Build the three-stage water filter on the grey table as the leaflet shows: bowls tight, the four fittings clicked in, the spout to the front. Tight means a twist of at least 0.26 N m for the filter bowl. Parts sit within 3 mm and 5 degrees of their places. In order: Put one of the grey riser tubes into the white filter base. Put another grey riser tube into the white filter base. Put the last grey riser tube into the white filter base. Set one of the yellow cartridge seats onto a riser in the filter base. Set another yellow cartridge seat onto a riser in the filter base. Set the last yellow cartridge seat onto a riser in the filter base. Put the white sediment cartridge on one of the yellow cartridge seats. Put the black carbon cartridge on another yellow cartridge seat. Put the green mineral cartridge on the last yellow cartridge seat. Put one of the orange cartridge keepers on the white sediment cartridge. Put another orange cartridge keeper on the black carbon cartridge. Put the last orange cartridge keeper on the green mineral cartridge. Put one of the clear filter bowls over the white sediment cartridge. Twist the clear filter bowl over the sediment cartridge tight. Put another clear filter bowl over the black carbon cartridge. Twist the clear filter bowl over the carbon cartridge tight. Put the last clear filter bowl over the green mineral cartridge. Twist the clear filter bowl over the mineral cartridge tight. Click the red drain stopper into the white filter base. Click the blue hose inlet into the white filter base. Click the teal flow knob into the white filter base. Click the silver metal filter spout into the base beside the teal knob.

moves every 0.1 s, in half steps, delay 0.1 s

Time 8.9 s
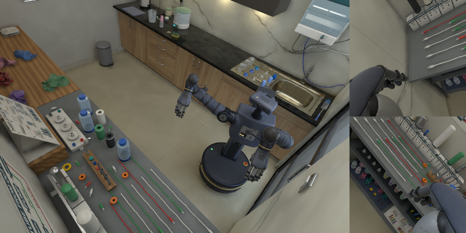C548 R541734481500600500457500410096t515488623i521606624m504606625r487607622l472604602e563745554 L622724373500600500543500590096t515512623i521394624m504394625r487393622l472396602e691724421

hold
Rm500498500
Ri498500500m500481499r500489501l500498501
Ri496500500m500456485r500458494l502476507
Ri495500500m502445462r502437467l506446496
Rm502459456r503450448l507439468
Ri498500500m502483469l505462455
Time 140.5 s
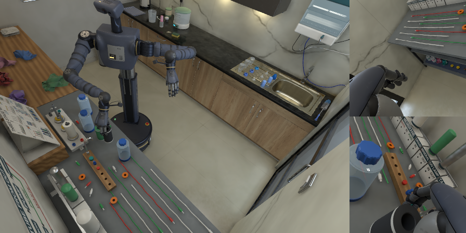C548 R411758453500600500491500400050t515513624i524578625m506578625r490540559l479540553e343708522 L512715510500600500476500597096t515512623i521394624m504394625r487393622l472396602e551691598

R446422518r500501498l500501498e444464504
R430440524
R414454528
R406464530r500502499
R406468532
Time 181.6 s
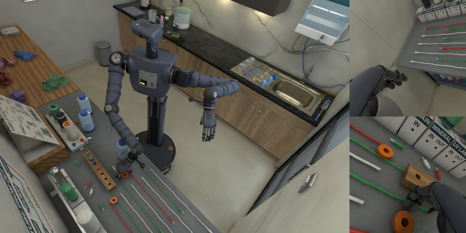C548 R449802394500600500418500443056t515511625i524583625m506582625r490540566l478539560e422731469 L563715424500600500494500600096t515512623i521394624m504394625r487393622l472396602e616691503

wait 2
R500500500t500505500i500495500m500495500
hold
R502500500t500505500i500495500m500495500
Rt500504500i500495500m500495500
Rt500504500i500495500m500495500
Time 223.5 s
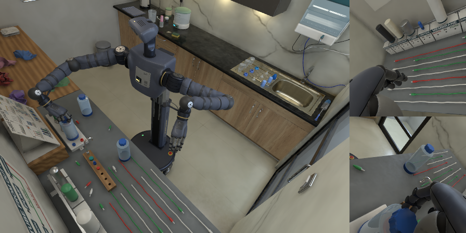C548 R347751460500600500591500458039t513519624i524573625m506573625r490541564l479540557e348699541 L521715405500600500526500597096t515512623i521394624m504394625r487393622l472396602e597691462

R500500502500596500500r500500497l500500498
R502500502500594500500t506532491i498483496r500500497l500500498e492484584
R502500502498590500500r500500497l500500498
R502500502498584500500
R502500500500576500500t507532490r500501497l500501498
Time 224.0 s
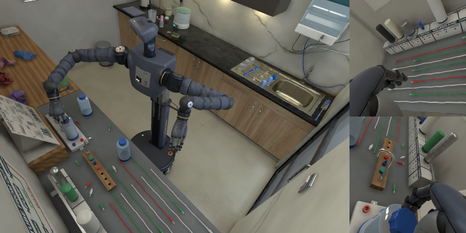C548 R347751460500600500519500402039t513519624i524573625m507573625r490541559l479540554e346695561 L521715405500600500526500597096t515512623i521394624m504394625r487393622l472396602e597691463

R502500500500572500500
R504500500498574500500
R504500500500574500500r500501498l500501498
R504500500500578500500
R504500500500586502500
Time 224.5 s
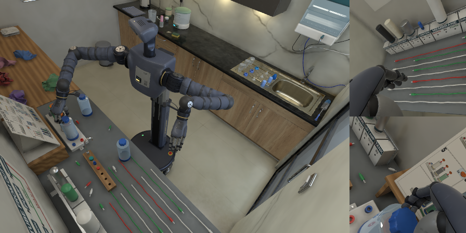C548 R347751461501600500457500410039t513520624i524574625m507573625r490542556l478542551e346695563 L521715405500600500526500597096t515512623i521394624m504394625r487393622l472396602e597691463

R504500498502592502500t508531491m499484495r500501499
R504500498502596500500
R504500498500598500500e508514414
R502500496502598502500
R502500496502590502500
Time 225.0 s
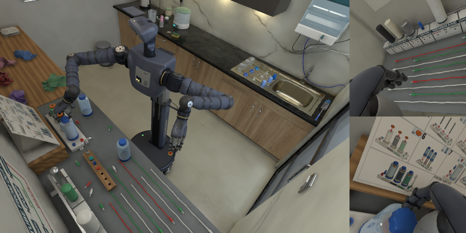C548 R347751461501600499402500478039t515519624i524574625m506572625r490543556l478542551e348699544 L521715405500600500526500597096t515512623i521394624m504394625r487393622l472396602e597691463

R502500496502576500500
R502500496502552500500e514506448
R502500496502524500500
hold
hold
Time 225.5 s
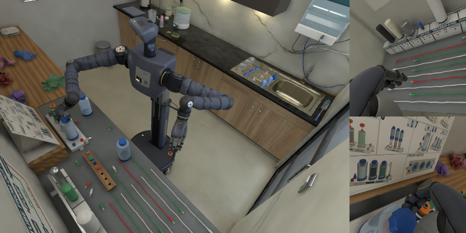C548 R347751461500600499402501518039t515519624i524574625m506573625r490543556l478542551e351701534 L521715405500600500526500597096t515512623i521394624m504394625r487393622l472396602e597691462

hold
R500500498500500500500
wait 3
R500500496502498500500t504521495i498488498m500490498
R502500496502494500500t501505500i500497500m500498500
R502500496502490500500t500499500i500501500m500501500
R502500496502486500500t500498500i500502500m500502500
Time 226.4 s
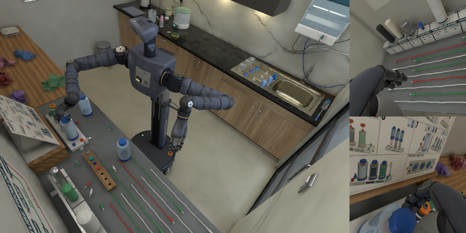C548 R347751461500600499401500516041t516518625i524575626m506573626r490543556l478542551e350701535 L521715405500600500526500597096t515512623i521394624m504394625r487393622l472396602e597691462

R502500496500468500500t500497500i500503500m500503500
R500500496500446500500t500494500i500504500m500505500r500500501l500500501
R500500500500426500500t499493500i500507500m501508500r500498504l500498504
R500500502500410502500t499495500i500504500r500499504l500499503e484478582
R498500504500404502500t499498500m501503500r500498506l501498505
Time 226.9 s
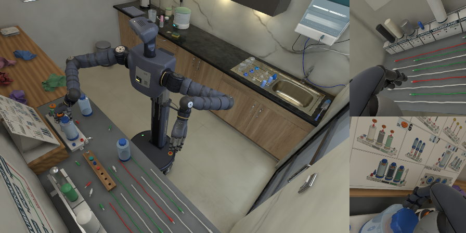C548 R348751460500600500405500468055t515511625i524582626m506582626r490541558l478541553e347698548 L521715405500600500526500597096t515512623i521394624m504394625r487393622l472396602e597691463

R498498502500402500500l500500503
R500500500500404498500t500501500m500499500r500500504l500500503
R498500500498408500500r500500502l500500502e500482548
R498498500498416500500r500500502
R498498500498424500500r500500502
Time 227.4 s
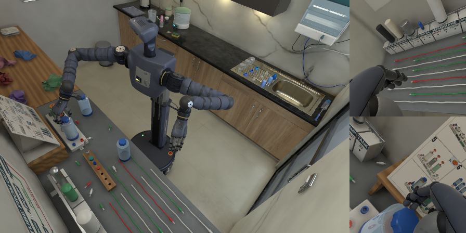C548 R348751461500600500466500406057t515511625i524583626m506583626r490541564l478540558e346694563 L521715405500600500526500597096t515512623i521394624m504394625r487393622l472396602e597690463

R498500500498426500500l501500501
R496500500500428500500
R498500500500428500500
R500500500500424500500l500499501
R500500500500414500500e500510442
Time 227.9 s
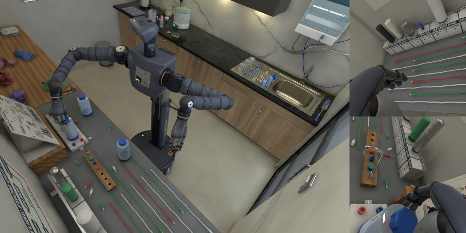C548 R347751461499600500542500409056t515511625i524583626m506583626r490541566l479539559e346696559 L521715405500600500526500597096t515512623i521394624m504394625r487393622l472396602e597691463

R500498498500408500500
R500498498500404500500
R500500500500402500500
R502500500500402500500e520494394
R502500500502410500500
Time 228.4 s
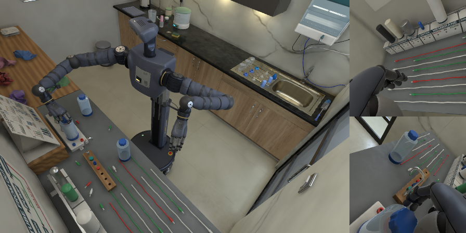C548 R347751460500600499595499468056t515511625i524583626m506583626r490541566l479539560e350698536 L521715405500600500526500597096t515512623i521394624m504394625r487393622l472396602e597691462

R500498500502426502500
R500500500502448502500
R498500502502476502500
hold
hold
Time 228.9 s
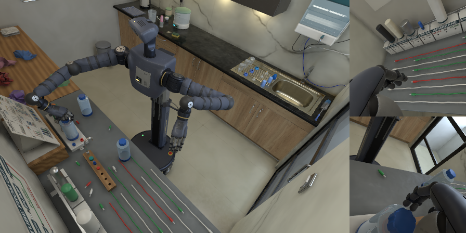C548 R347751460501600499599499516056t515511625i524583626m506583626r490541566l479539560e354697523 L521715405500600500526500597096t515512623i521394624m504394625r487393622l472396602e597691462

hold
hold
R500500498500502500500t500503500i500497500m500496500
R500500500500504500500t500504500i500496500m500495500
R500500502500506500500t500504500i500495500m500495500e496494506
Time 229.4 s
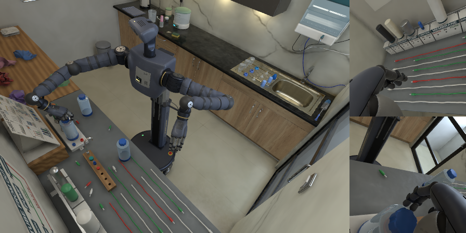C548 R347751460500600500599500515053t515512625i524581626m506581626r490541566l479539560e354697523 L521715405500600500526500597096t515512623i521394624m504394625r487393622l472396602e597691462

R500500502500508500500t500504500i500494500m500494500
R500500500500508500500t500504500i500494500m500494500
R500500500500512500500t500504500i500493500m500494500
R500500500500528500500t500499500i500496500m500499500
R500500500500548500500t501512498i499494499m500494498r500500499l500501499
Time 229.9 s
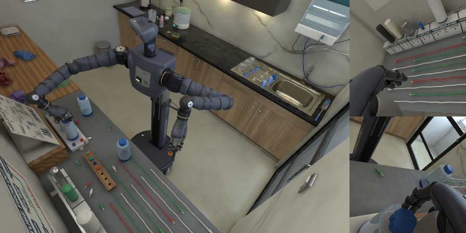C548 R347751460500600500600500505043t515516625i524573626m507574626r490541566l479539560e352696528 L521715405500600500526500597096t515512623i521394624m504394625r487393622l472396602e597691462

R498500500500572500500t502524495i498489497m499489496r500500497l501500497
R498502500498590500500t504533491i498485496m499485495l501500497e474498596
R500500500498596500500m499485495r500500497l501501497
R500500500500596500500t504532491i498483496m500483495r500500497l501500497
R500500500500594500500l500500498
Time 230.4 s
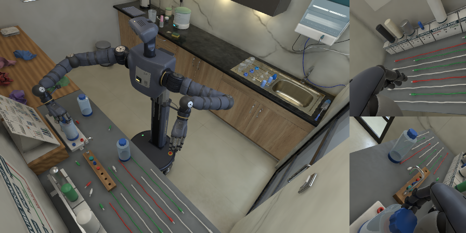C548 R347751460500600500576500434039t514518624i524572626m506573625r490541562l479540556e347696551 L521715405500600500526500597096t515512623i521394624m504394625r487393622l472396602e597691462

R500500502498590500500r500500497l500500498e496478570
R500500502498582500500
R500500502498574500500m499483494r500500497l500501498
R500500502500570500500
R502500502500572500500
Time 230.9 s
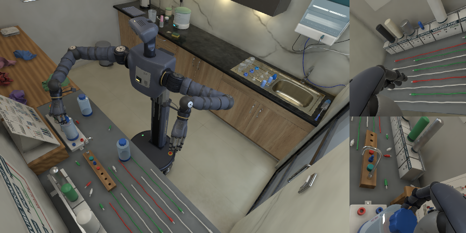C548 R347751460500600500507500400039t514518624i525572626m507573626r491540558l479540553e346691563 L521715405500600500526500597096t515512623i521394624m504394625r487393622l472396602e597691462

R502500500500574500500r499501499l500501498
R502500502502578500500
R502500502502586502500
R502500500502592502500t506532491r500501499
R502500500502596500500
